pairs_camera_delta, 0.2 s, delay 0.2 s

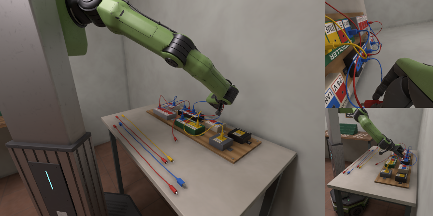R 306 -4 853, 53 43 73, -60 -42 68, 4, tips 14 29 124, 18 50 125, 7 45 63, -10 38 58. Base. Camera 1258, -2 -93 -36

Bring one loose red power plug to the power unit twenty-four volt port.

position x=-10 y=+11 z=+41 rotation rx=+3.5 ry=+5.4 rz=+3.5 grip=-4 thumb thumb_x=+3 thumb_y=+18 thumb_z=-5 index index_x=+1 index_y=-16 index_z=-7 middle middle_x=+0 middle_y=+0 middle_z=+0 ring ring_x=+0 ring_y=+0 ring_z=+0 | base forward=+0 left=+0 turn_left=+0.0
